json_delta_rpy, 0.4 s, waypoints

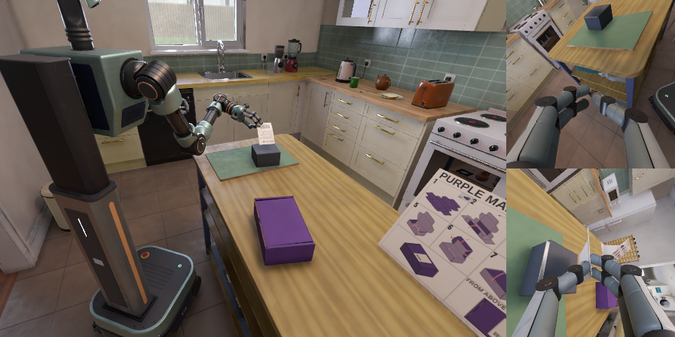R 485 -462 1040, -18 -93 -31, -37 -22 90, 0, tips 0 -7 145, 12 5 146, -12 5 147. L 606 16 1015, 0 -82 -57, -87 28 -41, 3, tips 0 11 145, 12 -10 147, -12 -10 147. Base. Camera -598 -764 1473, 82 24 -52, 30 -95 3

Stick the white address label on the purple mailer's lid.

{"right": {"position": {"x": -0.3, "y": -0.4, "z": -1.1}, "rotation": {"roll": -0.2, "pitch": 0.2, "yaw": 0.2}, "thumb": {"thumb_x": 0.0, "thumb_y": 12.8, "thumb_z": -6.5}, "index": {"index_x": 0.0, "index_y": -10.5, "index_z": -5.1}, "middle": {"middle_x": 0.0, "middle_y": -11.4, "middle_z": -5.6}}, "left": {"position": {"x": 0.2, "y": -1.0, "z": -0.2}, "rotation": {"roll": 0.1, "pitch": 0.0, "yaw": 0.0}, "grip": 0.03, "thumb": {"thumb_x": 0.0, "thumb_y": 0.5, "thumb_z": -0.9}, "index": {"index_x": 0.0, "index_y": -1.6, "index_z": -0.8}, "middle": {"middle_x": 0.0, "middle_y": -1.1, "middle_z": -0.8}}, "base": {"forward": -4.6, "left": -11.5, "turn_left": -4.8}}
